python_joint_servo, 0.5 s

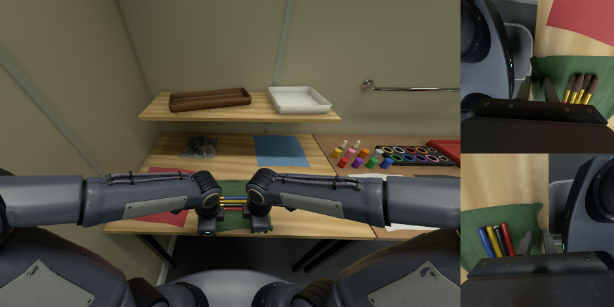R joints -21 11 17 126 -22 59 -37, 281 -83 15, 0 0 -100, -100 0 0, 23. L joints -26 12 17 125 -21 59 -33, 273 62 16, 0 0 -100, 100 0 0, 26. Torso joints 310. Base. Head 0 42. Camera 55 0 550, 74 0 -67, 0 -100 0
right.servo_j([-0.375, 0.185, 0.300, 2.199, -0.385, 1.028, -0.650])
right.gripper.move(0.023)
left.servo_j([-0.452, 0.214, 0.297, 2.190, -0.375, 1.022, -0.579])
left.gripper.move(0.026)
torso.move(0.310)
base.move(0.000, 0.000, 0.000)
head.move(-0.001, 0.735)

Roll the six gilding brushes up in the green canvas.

right.servo_j([-0.374, 0.188, 0.299, 2.204, -0.387, 1.022, -0.647])
right.gripper.move(0.020)
left.servo_j([-0.452, 0.218, 0.296, 2.197, -0.378, 1.012, -0.575])
left.gripper.move(0.023)
head.move(-0.001, 0.736)
